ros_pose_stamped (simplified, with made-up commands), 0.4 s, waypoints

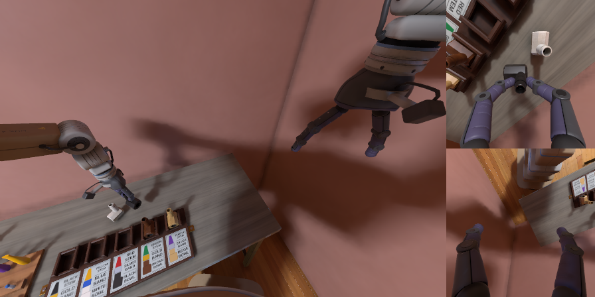R 345 -193 448, 0 0 -100, 0 100 0, 126, tips 0 -74 146, 0 74 147. L 367 427 106, 1 0 -100, 32 95 1, 16, tips 0 17 146, 0 -16 147. Base. Head 6 43. Camera 99 10 654, 73 7 -68, 10 -99 0
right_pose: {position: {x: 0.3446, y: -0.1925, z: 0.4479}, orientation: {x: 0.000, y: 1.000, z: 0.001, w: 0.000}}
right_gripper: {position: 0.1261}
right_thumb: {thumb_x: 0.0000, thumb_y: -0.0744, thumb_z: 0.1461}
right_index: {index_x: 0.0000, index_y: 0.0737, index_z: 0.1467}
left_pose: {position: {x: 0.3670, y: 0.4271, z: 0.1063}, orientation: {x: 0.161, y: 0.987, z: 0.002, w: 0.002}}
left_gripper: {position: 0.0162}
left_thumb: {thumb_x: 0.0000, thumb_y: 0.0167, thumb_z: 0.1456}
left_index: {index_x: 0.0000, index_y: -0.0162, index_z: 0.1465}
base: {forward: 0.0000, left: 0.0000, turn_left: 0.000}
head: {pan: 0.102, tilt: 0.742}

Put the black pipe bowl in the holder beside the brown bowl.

right_pose: {position: {x: 0.3446, y: -0.1927, z: 0.4479}, orientation: {x: 0.000, y: 1.000, z: 0.001, w: 0.000}}
right_index: {index_x: 0.0000, index_y: 0.0736, index_z: 0.1468}
left_pose: {position: {x: 0.2983, y: 0.4091, z: 0.1183}, orientation: {x: 0.369, y: 0.929, z: 0.000, w: -0.002}}
left_gripper: {position: 0.0012}
left_thumb: {thumb_x: 0.0000, thumb_y: 0.0101, thumb_z: 0.1433}
left_index: {index_x: 0.0000, index_y: -0.0054, index_z: 0.1428}
